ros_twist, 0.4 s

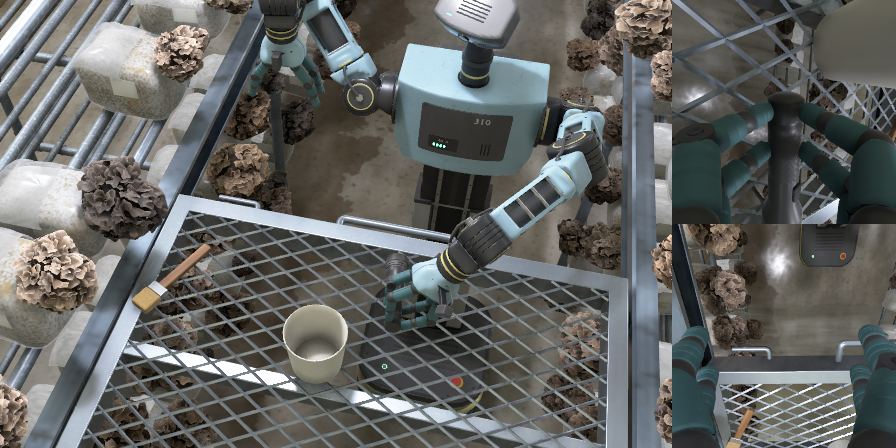R 257 -362 1535, 0 0 -100, 0 100 0, 112, tips 19 -66 131, 19 66 131, -19 66 131, -19 -66 131. L 637 -54 1403, 27 -55 -79, 6 -81 58, 17, tips 19 18 129, 19 -15 130, -19 -18 130, -19 19 130. Camera 1357 9 2560, -60 -15 -78, -24 97 0

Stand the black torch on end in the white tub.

right_twist: {linear: {x: -0.002, y: 0.000, z: 0.000}, angular: {x: 0.00, y: 0.00, z: 0.00}}
right_gripper: {position: 0.112}
right_thumb: {thumb_x: 0.000, thumb_y: 0.000, thumb_z: 0.000}
right_index: {index_x: 0.000, index_y: 0.000, index_z: 0.000}
right_middle: {middle_x: 0.000, middle_y: 0.000, middle_z: 0.000}
right_ring: {ring_x: 0.000, ring_y: 0.000, ring_z: 0.000}
left_twist: {linear: {x: 0.069, y: -0.080, z: 0.246}, angular: {x: -0.22, y: -1.15, z: -0.17}}
left_gripper: {position: 0.002}
left_thumb: {thumb_x: 0.000, thumb_y: 0.000, thumb_z: 0.000}
left_index: {index_x: 0.000, index_y: 0.000, index_z: 0.000}
left_middle: {middle_x: 0.000, middle_y: 0.000, middle_z: 0.000}
left_ring: {ring_x: 0.000, ring_y: 0.000, ring_z: 0.000}
